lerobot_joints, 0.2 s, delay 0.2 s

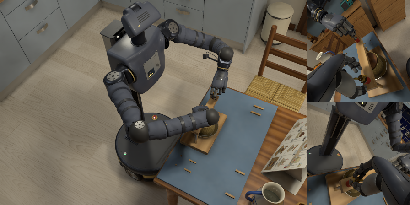R joints 99 35 -101 89 136 -83 -90, 455 -102 1012, -3 2 -100, -76 65 3, 8, tips 15 34 124, 25 56 126, 6 59 125, -10 43 56, -22 42 51. L joints 44 40 -32 120 81 -88 -17, 437 117 999, 1 -3 -100, -25 97 -3, 43, tips 15 -18 124, 24 -75 126, 6 -76 126, -10 -40 66, -21 -40 59. Torso joints 693. Base. Camera 842 -858 2295, -40 46 -79, 81 57 -8
{"right_j1.pos": 98.7, "right_j2.pos": 34.9, "right_j3.pos": -100.8, "right_j4.pos": 89.4, "right_j5.pos": 136.4, "right_j6.pos": -83.3, "right_j7.pos": -90.3, "right_grip.pos": 8, "right_thumb_x.pos": 14.7, "right_thumb_y.pos": 34.1, "right_thumb_z.pos": 124.3, "right_index_x.pos": 24.7, "right_index_y.pos": 56.0, "right_index_z.pos": 125.6, "right_middle_x.pos": 5.9, "right_middle_y.pos": 58.5, "right_middle_z.pos": 124.6, "right_ring_x.pos": -10.2, "right_ring_y.pos": 43.1, "right_ring_z.pos": 55.9, "right_little_x.pos": -21.9, "right_little_y.pos": 41.7, "right_little_z.pos": 50.7, "left_j1.pos": 44.3, "left_j2.pos": 40.5, "left_j3.pos": -32.2, "left_j4.pos": 120.3, "left_j5.pos": 81.2, "left_j6.pos": -87.8, "left_j7.pos": -16.5, "left_grip.pos": 44, "left_thumb_x.pos": 14.6, "left_thumb_y.pos": -18.0, "left_thumb_z.pos": 124.4, "left_index_x.pos": 23.9, "left_index_y.pos": -75.3, "left_index_z.pos": 125.7, "left_middle_x.pos": 5.8, "left_middle_y.pos": -75.8, "left_middle_z.pos": 125.6, "left_ring_x.pos": -9.8, "left_ring_y.pos": -39.9, "left_ring_z.pos": 65.9, "left_little_x.pos": -21.2, "left_little_y.pos": -39.6, "left_little_z.pos": 59.1, "t1.pos": 692.7, "forward.pos": 0.0, "left.pos": 0.0, "turn_left.pos": 0.0}

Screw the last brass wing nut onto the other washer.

{"right_j1.pos": 97.3, "right_j2.pos": 34.9, "right_j3.pos": -101.0, "right_j4.pos": 89.5, "right_j5.pos": 135.2, "right_j6.pos": -82.4, "right_j7.pos": -90.8, "right_grip.pos": 0, "right_thumb_x.pos": 19.7, "right_thumb_y.pos": 49.1, "right_thumb_z.pos": 119.3, "right_index_x.pos": 21.7, "right_index_y.pos": 45.0, "right_index_z.pos": 121.6, "right_middle_x.pos": 5.8, "right_middle_y.pos": 52.8, "right_middle_z.pos": 122.0, "right_ring_x.pos": -10.6, "right_ring_y.pos": 42.5, "right_ring_z.pos": 55.7, "right_little_x.pos": -21.2, "right_little_y.pos": 40.8, "right_little_z.pos": 51.2, "left_j1.pos": 44.3, "left_j2.pos": 40.5, "left_j3.pos": -32.2, "left_j4.pos": 120.3, "left_j5.pos": 81.2, "left_j6.pos": -87.8, "left_j7.pos": -16.5, "left_grip.pos": 44, "left_thumb_x.pos": 14.7, "left_thumb_y.pos": -18.1, "left_thumb_z.pos": 124.4, "left_index_x.pos": 23.9, "left_index_y.pos": -75.4, "left_index_z.pos": 125.6, "left_middle_x.pos": 5.8, "left_middle_y.pos": -75.9, "left_middle_z.pos": 125.5, "left_ring_x.pos": -9.8, "left_ring_y.pos": -40.0, "left_ring_z.pos": 65.5, "left_little_x.pos": -20.9, "left_little_y.pos": -39.6, "left_little_z.pos": 59.2, "t1.pos": 692.7, "forward.pos": 0.0, "left.pos": 0.0, "turn_left.pos": 0.0}
